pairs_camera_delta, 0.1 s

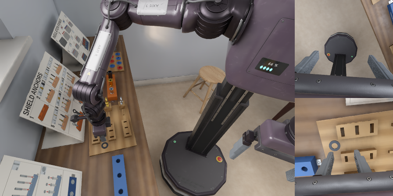R -205 169 718, -4 66 75, -22 -74 64, 45. L 258 149 347, -5 66 75, -92 -32 23, 110. Base. Camera 730, 5 -66 -75

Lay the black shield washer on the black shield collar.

R: position x=+0 y=+28 z=-3 rotation rx=-0.1 ry=-0.2 rz=+0.1 | L: position x=+0 y=+0 z=+0 rotation rx=+0.0 ry=-0.1 rz=+0.0
